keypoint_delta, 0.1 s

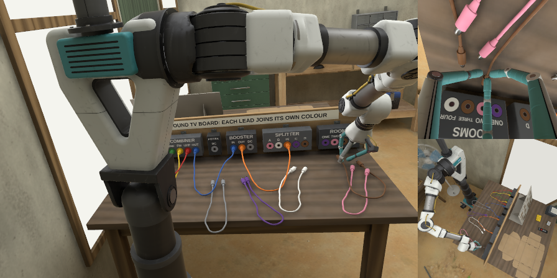R 453 592 1047, -8 87 49, -95 -22 23, 11, tips 0 -17 197, 10 6 196, -7 4 195. Base. Camera 616, -5 40 92, 99 11 0

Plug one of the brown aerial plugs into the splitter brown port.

R503488524504513478467510468t500494503i509505504m487507504
